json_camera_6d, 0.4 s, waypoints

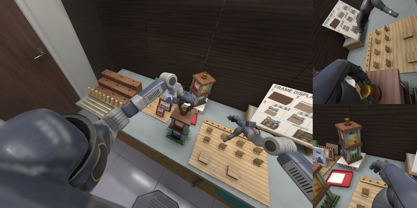R 378 135 664, -51 33 80, 49 -66 58, 96, tips 15 -31 112, 21 124 112, 4 125 113, -13 125 109, -29 120 90. L 168 31 729, -1 66 75, -100 1 -2, 22, tips 16 -28 124, 24 -65 125, 6 -66 125, -10 -41 57, -21 -41 52. Base. Head 30 48. Camera 874, 0 -66 -75
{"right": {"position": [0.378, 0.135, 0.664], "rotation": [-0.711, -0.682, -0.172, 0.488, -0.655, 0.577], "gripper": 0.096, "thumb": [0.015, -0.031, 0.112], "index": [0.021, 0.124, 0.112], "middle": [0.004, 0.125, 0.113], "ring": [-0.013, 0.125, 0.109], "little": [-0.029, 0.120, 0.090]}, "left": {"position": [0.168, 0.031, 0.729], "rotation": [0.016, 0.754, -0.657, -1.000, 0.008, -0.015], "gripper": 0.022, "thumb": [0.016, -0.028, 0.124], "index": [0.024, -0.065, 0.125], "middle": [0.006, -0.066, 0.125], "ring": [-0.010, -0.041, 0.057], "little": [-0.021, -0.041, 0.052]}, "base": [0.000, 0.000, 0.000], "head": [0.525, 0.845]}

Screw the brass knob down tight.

{"right": {"position": [0.378, 0.134, 0.664], "rotation": [-0.712, -0.681, -0.171, 0.488, -0.655, 0.577], "gripper": 0.096, "thumb": [0.015, -0.031, 0.111], "index": [0.021, 0.124, 0.111], "middle": [0.004, 0.125, 0.112], "ring": [-0.013, 0.125, 0.109], "little": [-0.029, 0.121, 0.089]}, "left": {"position": [0.167, 0.029, 0.732], "rotation": [-0.718, 0.524, -0.458, -0.696, -0.539, 0.474], "gripper": 0.007, "thumb": [0.014, -0.044, 0.119], "index": [0.023, -0.058, 0.123], "middle": [0.006, -0.057, 0.122], "ring": [-0.011, -0.042, 0.057], "little": [-0.021, -0.041, 0.052]}, "base": [0.000, 0.000, 0.000], "head": [0.525, 0.845]}
